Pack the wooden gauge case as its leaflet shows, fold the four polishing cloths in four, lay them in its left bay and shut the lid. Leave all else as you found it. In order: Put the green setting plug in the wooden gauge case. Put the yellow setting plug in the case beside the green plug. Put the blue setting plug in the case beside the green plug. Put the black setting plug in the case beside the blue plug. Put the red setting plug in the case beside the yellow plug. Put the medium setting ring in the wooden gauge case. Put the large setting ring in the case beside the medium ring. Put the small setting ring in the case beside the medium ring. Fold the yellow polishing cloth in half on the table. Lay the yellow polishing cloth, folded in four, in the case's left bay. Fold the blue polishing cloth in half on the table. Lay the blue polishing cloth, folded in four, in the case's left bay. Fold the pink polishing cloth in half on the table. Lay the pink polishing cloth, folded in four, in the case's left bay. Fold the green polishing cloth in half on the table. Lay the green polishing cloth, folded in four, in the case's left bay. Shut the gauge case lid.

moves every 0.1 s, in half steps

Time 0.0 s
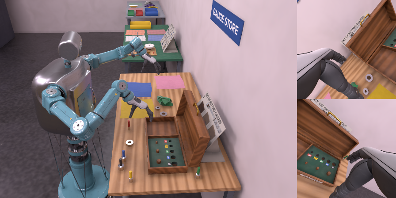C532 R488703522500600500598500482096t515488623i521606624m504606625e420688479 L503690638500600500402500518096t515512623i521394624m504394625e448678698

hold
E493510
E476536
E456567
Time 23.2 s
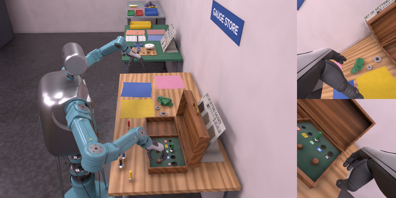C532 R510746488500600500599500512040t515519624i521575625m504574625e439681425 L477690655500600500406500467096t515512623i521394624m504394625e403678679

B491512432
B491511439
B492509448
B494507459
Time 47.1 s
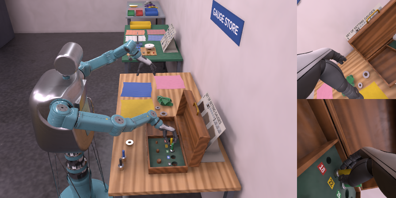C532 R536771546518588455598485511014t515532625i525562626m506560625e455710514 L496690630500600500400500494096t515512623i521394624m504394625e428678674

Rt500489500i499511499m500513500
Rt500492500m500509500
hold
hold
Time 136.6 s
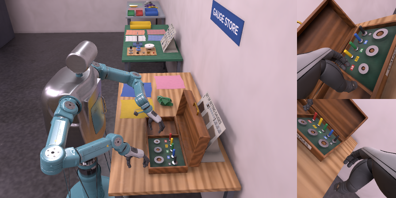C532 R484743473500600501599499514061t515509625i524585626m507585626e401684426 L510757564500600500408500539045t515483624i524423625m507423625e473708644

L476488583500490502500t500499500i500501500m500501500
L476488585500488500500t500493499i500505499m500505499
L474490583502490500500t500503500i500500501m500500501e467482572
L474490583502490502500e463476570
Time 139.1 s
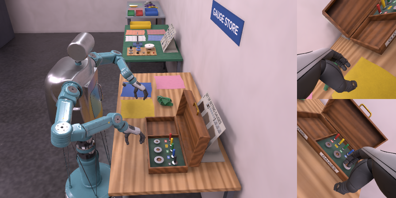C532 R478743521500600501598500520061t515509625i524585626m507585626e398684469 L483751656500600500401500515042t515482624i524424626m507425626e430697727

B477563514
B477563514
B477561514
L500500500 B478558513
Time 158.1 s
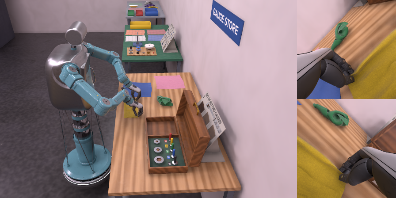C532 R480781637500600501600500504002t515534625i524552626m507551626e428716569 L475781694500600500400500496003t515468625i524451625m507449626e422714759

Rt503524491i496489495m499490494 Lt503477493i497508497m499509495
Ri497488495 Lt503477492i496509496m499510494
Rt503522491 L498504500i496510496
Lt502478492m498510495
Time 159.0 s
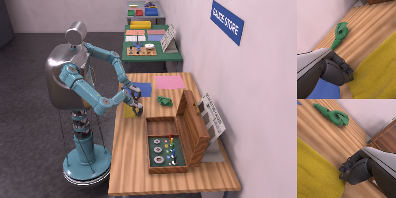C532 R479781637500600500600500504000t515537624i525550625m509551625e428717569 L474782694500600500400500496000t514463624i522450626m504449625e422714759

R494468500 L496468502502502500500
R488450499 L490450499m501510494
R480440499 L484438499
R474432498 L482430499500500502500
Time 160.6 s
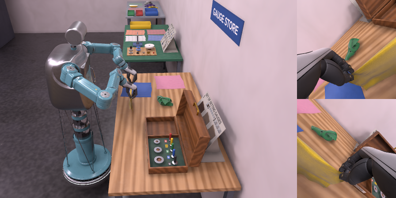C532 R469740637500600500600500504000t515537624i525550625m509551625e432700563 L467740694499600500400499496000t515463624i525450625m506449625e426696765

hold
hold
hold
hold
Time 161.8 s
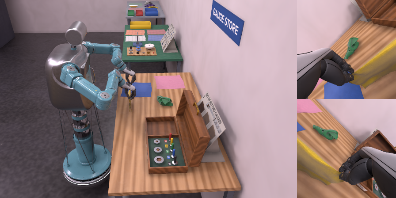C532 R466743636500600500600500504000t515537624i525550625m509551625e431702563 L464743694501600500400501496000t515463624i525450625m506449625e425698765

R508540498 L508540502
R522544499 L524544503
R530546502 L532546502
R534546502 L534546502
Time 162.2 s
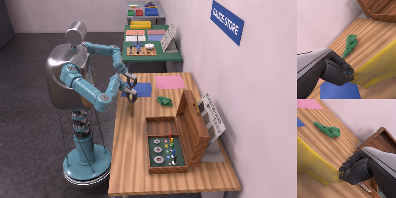C532 R470752636500600500600500505000t515537624i525550625m509551625e430706563 L467752694500600501400500496000t515463624i525450625m506449625e424702765

R536546502 L534546502
R534546502 L534546502498500500500e500512492
R532546502 L534546502e503510490
R532546500 L534544502
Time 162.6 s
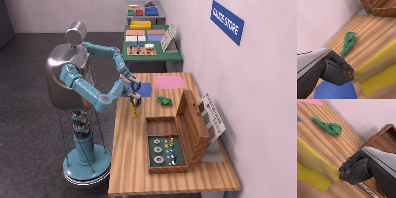C532 R477761637500600500600500505000t515537624i525550625m509551625e430709566 L475761695500600500400500495000t515463624i525450625m506449625e425705763

R534544500e503510514 L532544502
R534544502e505508516 L534544502
R536544502 L534546502
R536546502 L536546502
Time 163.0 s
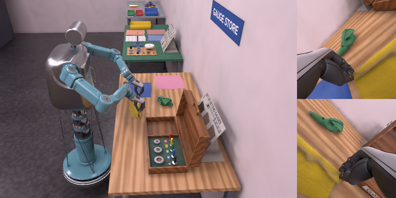C532 R484771637500600500600500505000t515537624i525550625m509551625e430712569 L482771695500600500400500495000t515463624i525450625m506449625e425709759

R536542500 L536542502
R534538500 L536538502
R528526500 L528528502
R518518501 L518516501
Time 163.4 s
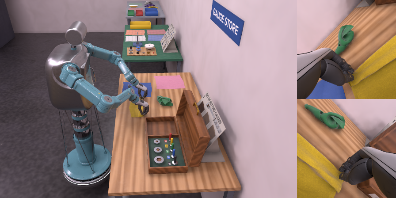C532 R491779637500600500600500505000t515537624i525550625m509551625e431714573 L489779695500600500400500495000t515463624i525450626m506449625e426712755

R510508501m496489495 L508506500
L502502500
R500500500
hold
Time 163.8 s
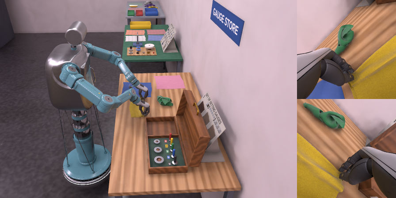C532 R492780637500600500600500505000t516538624i525550625m504548625e431715574 L490780695500600500400500496000t515463624i525450625m506449625e426712754

hold
hold
Rt501514495i497496498m502498497 Lt501485494i497505497m499505496
Rt500500498i499508500m502510500 Lt500499498i500492500m500492499
Rt499488500i499517500m501519501 Lt500511500i499482500m500486500
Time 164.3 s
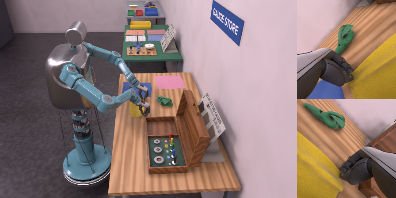C532 R492780637500600500600500505000t516539624i525552626m505550624e431715574 L490780695500600500400500496000t515463624i524448625m506448625e426712754

Rt499484501i500516501m501516501 Lt500514500i501482500m500484500
Ri499514500m501515501 Li499486500m500486501
Rt500494501m501507501 Lt500506500m500493500
Ri500502499m501504500 Li499498500
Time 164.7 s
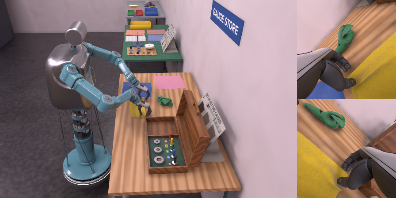C532 R492780637500600500600500505030t515524625i523569625m506569625e431715574 L490780695500600500400500495030t515476624i524430625m506430625e426712754

hold
hold
R500498500 L500498500
R500482500 L502484500
R502464500t500498499i500502500m500501500 L502466500500502500500t500503500i500498500m500497500
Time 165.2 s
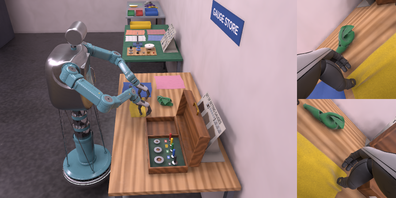C532 R492778637500600500600500505030t515524625i524569625m507570625e431714574 L490778695500600500400500496031t515476624i524430625m506430625e426712754

R496452496500492500500t500497499i500503500m500503500 L500456504500510500500
R485452489500484500500t500497500 L496454508502518500500i500498500e500466530
R473460482500474500500 L487460515500528500500
R467468478500468500500e483466445 L481464519500534500500
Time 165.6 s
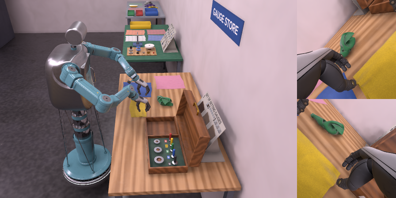C532 R489768635500600500598500518036t515521624i524572625m507573625e430710567 L488769698500600500401500511036t515479624i524428625m506428625e426706760

R463474476500464502500 L481472523500536500500
R463476476500464502500 L483474521500536500500
R463478476500464500500 L483476521500534502500
R463476478502464500500 L481476521500534502500
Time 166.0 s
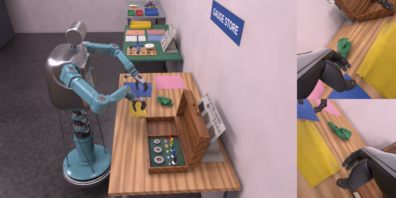C532 R481763630501600500590500543036t515521625i524572625m507573625e426703556 L485763702500600500407500536036t515479624i524428625m506428625e422700769

R463476478500464502500 L481476521500536500500
R465476478500464502500 L481478521500536500500
R465476478500464500500 L483478521500536502500
R465478478500466500500 L483478519500534502500
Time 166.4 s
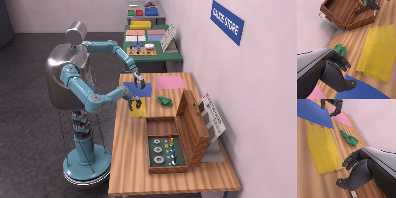C532 R474759626500600500578500563036t515521625i524572625m507573625e420697548 L481759706500600500417500556036t515479624i524428625m506428625e418694776

R473482482500474500500 L487482515500528500500
R483488489500482502500 L491488510500518500500e493482512
R492496494 L498494506500508500500e500486504
L500498502
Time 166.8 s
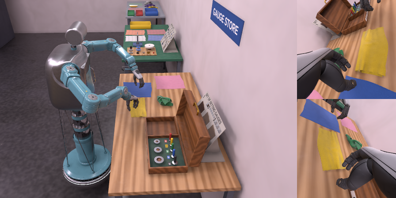C532 R470756623500600500568500573036t515521625i524572625m507573625e417694544 L479756708500600500426500568036t515479624i524428625m506428625e416691779

R498500500
R498500500500500500500
R500500500
R500502508500496500500t500498500i500502500m500502500 L502502492500504500500t500502500i500498500m500498500
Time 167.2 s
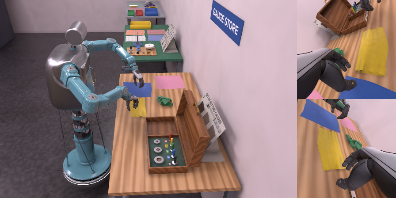C532 R470756623500600500568500573036t515521625i524572625m507573625e416694544 L479756709500600500426500568036t515479624i524428625m506428625e416690779

R499506522500488500500 L507506478500512500500
R496510538500480500500 L512510463500520500500
R495514554500472500500e536504532 L517516449500528502500
R494518566500466500500 L520518439500534500500
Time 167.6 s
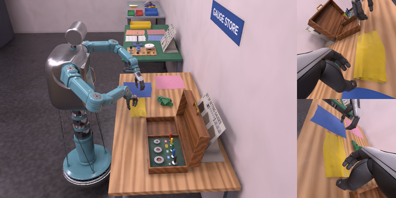C532 R469759632500600500555500584040t515520625i524574625m507575625e421695549 L482759700499600500439500579039t515480624i524426625m506426625e421692773

R496518570500464500500 L522518435500536500500
R494518570500464500500 L522516435500536500500
R492516568502464500500 L522518435500536500500
R492518568502466500500 L522518435500536500500
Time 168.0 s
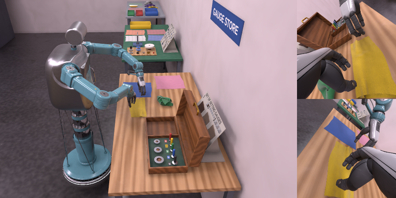C532 R468762647500600500531500595040t515519625i524574625m507575625e430698559 L486762686499600500461500592039t515480624i524426625m506426625e430696760

R494518570500466500500 L522520435500536500500
R494522570500468500500 L522524435500532498500
R494530568500472500500 L518532437500526498500
R495544558500480500500e519524559 L511544445500518498500
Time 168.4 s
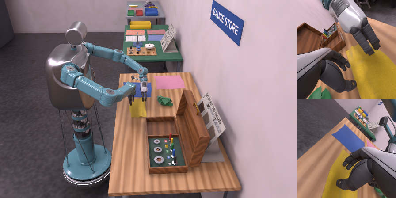C532 R466768661500600500510500600040t515519625i524574625m507575625e437702572 L490768673499600500482500598039t515480624i524426625m506426625e435702742

R497562546e509530551 L505562456500510500500
R498566530e500534538 L502566470
R499552514e495528522 L501552486
R500532504e496516508 L502530496
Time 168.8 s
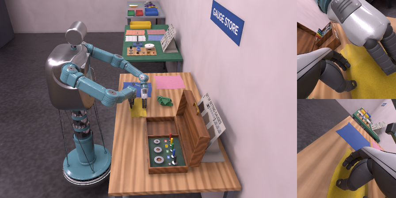C532 R466780666499600500508500600040t515519625i524574625m507575625e438708581 L491780667499600500484500599039t515480624i524426625m506426625e435709729

L500514500
hold
Lm500499501
R500500498 Lt500500501
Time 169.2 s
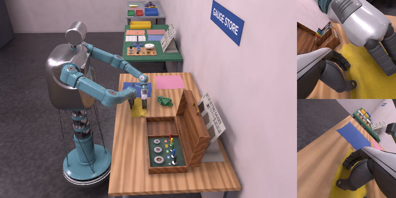C532 R466781666500600500508500600040t515519625i524574625m507575625e438709581 L491781667499600500484500599039t515480624i524426625m506426625e434710729

Li500499500
Lt500501501
hold
R500504500 L500504500
R500506500 Li501500500
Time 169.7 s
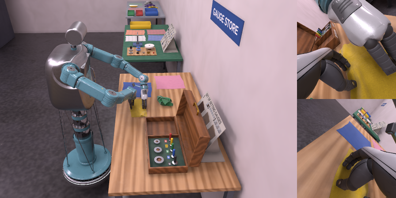C532 R466781666500600500508500600040t515519625i524574625m507575625e437709581 L491781667499600500484500599039t515480625i524425625m506426625e434710729

R500506500 L500504500
R500506500 L500504500
R500506500 L500504500
R500508500
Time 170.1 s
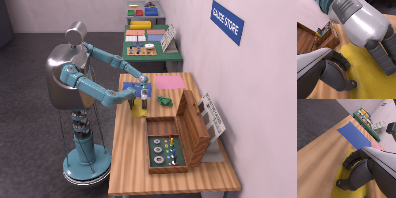C532 R466782666500600500508500600040t515519624i524574625m507575625e437710582 L491781667499600500484500599040t515481625i524426625m506426626e434710728

L500506500t500500499i499500500
Rt500506500i500496500m500495500 Lt500494500i499505500m500506500
L500508502
Ri500496500 Lt500495500
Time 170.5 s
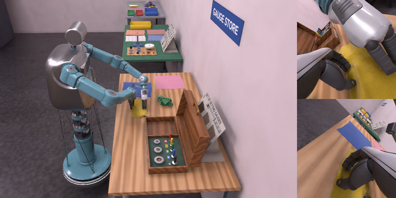C532 R466782666500600500508500600034t515521625i524571625m507571625e437710582 L491781667500600500484500599032t515477625i524429625m506430626e434710728

R500506500t500506500i500496500m500495500 Lt500494500i500505500m500506500
Ri500496500m500495500 Lt500494500i500505500m500506500
Rt500505499i500496500 Li500505500m500506500
Rt500506499i500496500m500495500 L500506502t500494500i500505500m500506500
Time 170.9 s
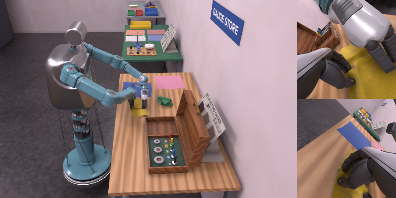C532 R466782666500600500508500600027t515525625i524567625m507566625e437710582 L491781667499600500484500599024t515474625i524433626m506435626e434710728

Rt500506500i500496500m500495500 Lt500493500i500506500m500506500
Rt500504500i500496500 Lt500493500i500506500m500506500
Rt500503500i500496500m500495500 Lt500492499i500506499m500506499
Rt500505500i500496500m500495500 Lt500492499i500506500m500506500
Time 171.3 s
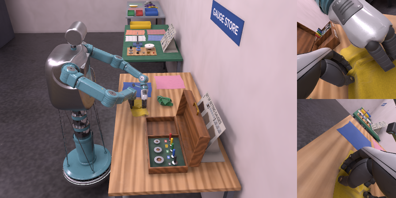C532 R466782667500600500508500600017t515529624i524562625m507560625e437710582 L491781667500600500484500599012t515467625i524439625m506442626e434710728

Ri500496500m500495500 Lt500492499i500506500m500506500
Rt500505500i500496500m500495500 Lt500493499i500505500m500506500
Rt500505500i500496500m500495500 Lt500499499i500507499m500507499
Rt500506500i500496500m500495500 Li500507499m500507499
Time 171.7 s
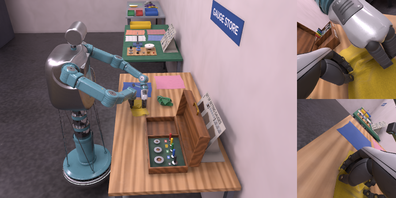C532 R466782667500600500508500600007t515534625i524557625m507555625e437710582 L491781667500600500484500599003t515465625i524445626m507447626e434710728

Rt500506500i500496500m500495500 Lm500502499
Rt500506500i500495500m499494500 L500508504i500505500
Rt500507499i500495500m499494499 Li500505499
Rt500502499i499495500 Lm499501499
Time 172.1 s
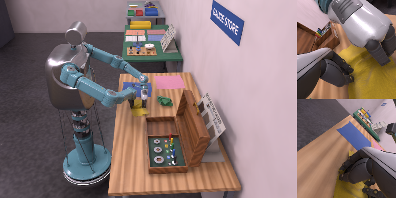C532 R466781667500600500508500600001t514536626i525552626m506551626e437710582 L491781667500600500484500599002t514467625i525451625m507448626e434710728

Ri499494499m500498499 Lt501490497i498504498m499506498
R500506498500500500500t501508498i499498499m500497498 Lt502481494i497505498m499510496
Rt502517495i498495497m499494496 Lt503475491i497507496m499512494
Rt503524492i497493497m499490495
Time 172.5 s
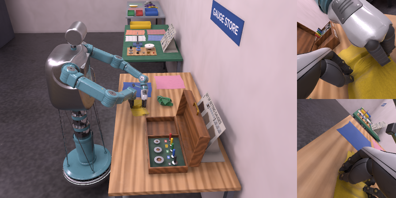C532 R466781667500600500508500600000t515537625i524551625m506550626e437710582 L491781667499600500484500599000t514466625i523453625m508450625e434710728

R500508498t503526490i497491496m498489494
Lt504475491
Ri498490496m499489494 Li497508496m497511494
hold
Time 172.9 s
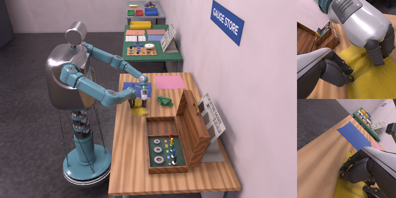C532 R466782667500600500508500600000t515539625i523551625m503548625e437710582 L491781667500600500484500599000t514466625i523453625m509450625e434710728

hold
hold
hold
R496502498 L500502502
R496494498 L500494502
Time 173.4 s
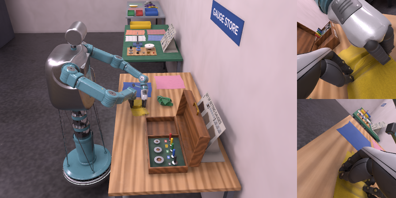C532 R466781666500600500508500600000t516539625i524550625m508549625e437710582 L491781667499600500484500599000t514466625i523453625m508450625e434710728

R498484500 L500484502
R500476500 L500476502
R500472500 L500472500500500498500
R500474500 L500472500
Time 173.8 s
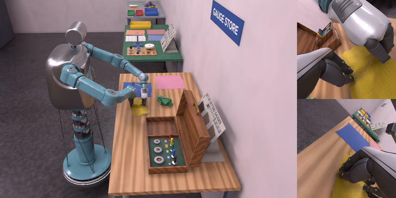C532 R466777666500600500508500600000t516539625i524550625m508549625e438708580 L491777667500600500484500599000t514466625i523453625m508450625e435708731

R500474500 L500474500
R502474500 L500474500
R502480500 L500480500
R500488500 L500488500
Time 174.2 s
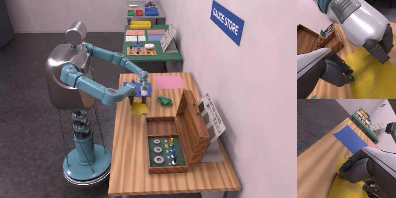C532 R466772666500600500508500600000t516539625i524550625m508549625e438705579 L491772667500600500484500599000t514466625i523453625m508450625e436706734

R500494500 L500494500
hold
hold
hold
Rt501521492i497493497m498493496 Lt503478492i499504498m497509495
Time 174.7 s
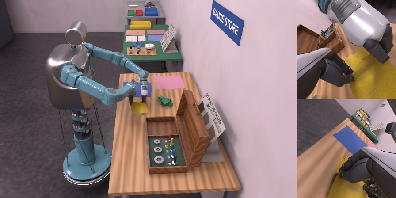C532 R466771666500600500508500600000t516539625i524550625m508549625e439705579 L491771667500600500484500599000t514466625i523453625m508450625e436705734

Rt500507496i499505500m499504498 Lt502491497i500495501m498497499
Rt499490499i500515500m499516500 Lt501505499i502482501m499486500
Rt499484500i501518500m499517500 Lt501511500i501479502m500481501
Rt498481501i500516500m499518501 Lt501514500i500480499m499482500
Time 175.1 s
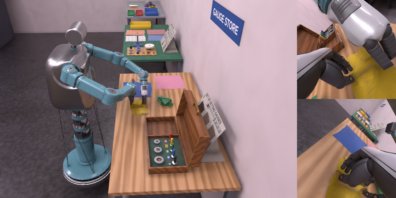C532 R466771666500600500508500600020t516530624i524565626m507564625e439705579 L491771667500600500484500599020t515471624i524437626m507435626e436705734

Rt499489501i500509500 Lt500509501i500488499m499490500
Rt500496500i499503500m500505500 Li500496499m499497500
L500500500500498500500
hold
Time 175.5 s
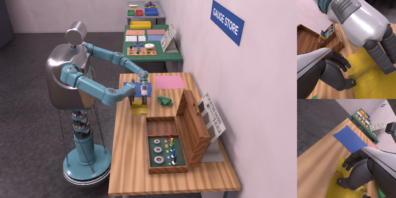C532 R466771666500600500508500600033t515523624i524571626m507571625e439705579 L491771667500600500484500599033t515477625i524429625m506429626e436705734

hold
R500492498 L500492502
R500476494500502500500 L500478504
R503466484500508500500 L499466514500494500500
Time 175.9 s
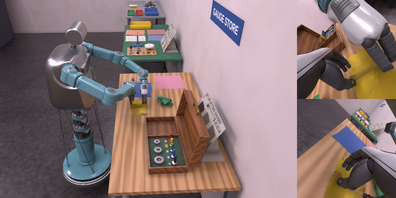C532 R466768666500600500509500600033t515523624i523571626m507571625e439704578 L491768668500600500483500599032t515477625i524430625m506429626e436704735

R506464468500520500500 L498464528500482500500e497472550
R509470456500528502500 L496470542500470500500e494470564
R511476449500534500500 L495476550500466500500e488472569
R511482447500534500500e481482451 L493482552500466500500e484474565
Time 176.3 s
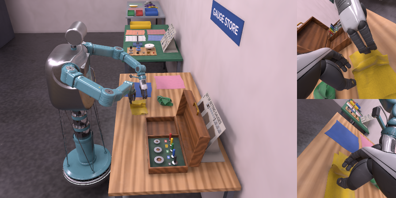C532 R468762656500600500530500596033t515523624i523571626m507571625e436700569 L490762677501600501463500593032t515477625i524430625m506429626e434699748

R511482447500534500500 L493484550498466502500
R513484449500536500500 L495484544498464502500
R511486453500536500500 L496486540500464500500
R512488459500534500500 L496488534500466500500
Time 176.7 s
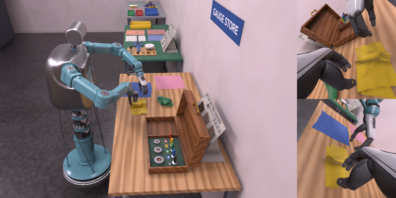C532 R470759646500600500553500585033t515523624i523571626m507571625e431697560 L489759686500600500441500581032t515477625i524430625m506429626e431694759

R516492465500534502500 L496492530500466500500
R520496471500536502500 L496494526500464500500
R523496475500536500500 L497496522500464502500
R527498478498534500500 L497500522500464502500e491496514
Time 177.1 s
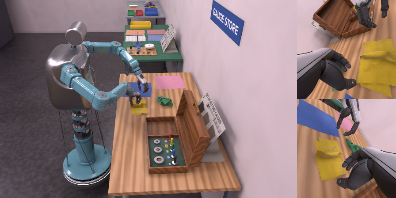C532 R475758640500600501573500569033t515523624i523571626m507571625e428698557 L488758691500600500422500563032t515477625i524430625m506429626e428693764

R531500484498534500500 L497500520500464500500
R531504488500534500500 L497500520500466500500
R531504488500536500500 L497502518500466500500
R531502490500536500500 L497500514500464500500
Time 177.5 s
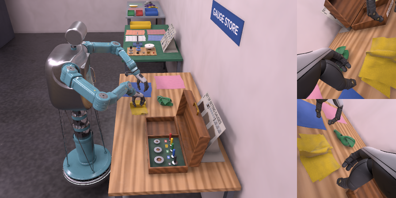C532 R481758637499600500588501548033t515523624i523571626m507571625e429700559 L487758695500600500409500541032t515477625i524430625m506429626e427694766

R529502490500534498500e511504517 L497502512500464500500
R529502490500534498500 L497504512500464500500
R529502490498534500500 L497502512500466500500
R525502489498530500500 L497502510500470500500
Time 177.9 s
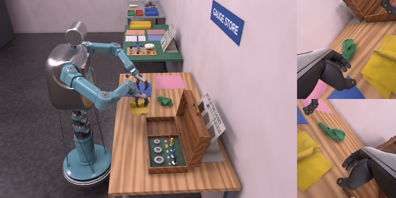C532 R487759635499600500596501528033t515523624i523571626m507571625e431701562 L487758698500600500402500520032t515477625i524430625m506429626e426696765

R518500493500520500500 L498502506500480500500
R510500497500512500500 L500500504500488500500
L500500502
hold
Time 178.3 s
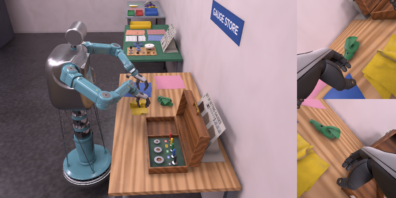C532 R489759634499600500598501517033t515523624i523571626m507571625e432702564 L487759699500600500400500509032t515477625i524430625m506429626e426697764

hold
hold
R507510512500498500500t500503500i500499500m500499500 L509510488500502500500t500497500i500502500m500502500
R517520525500494500500t500507499i500496499m500497499 L517522477500504500500
R528532540500490498500t500502500i500499500m500499500 L526534465500506500500e522510459
